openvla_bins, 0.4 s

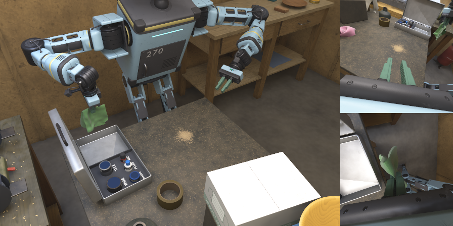R -354 -15 1253, -11 62 78, -50 -71 50, 3. L 247 -119 1336, -59 77 -25, -76 -42 50, 22. Base. Camera 930, 0 -76 -65

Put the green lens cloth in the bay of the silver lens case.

136 140 118 128 128 128 8 128 128 128 128 128 128 50 128 128 128
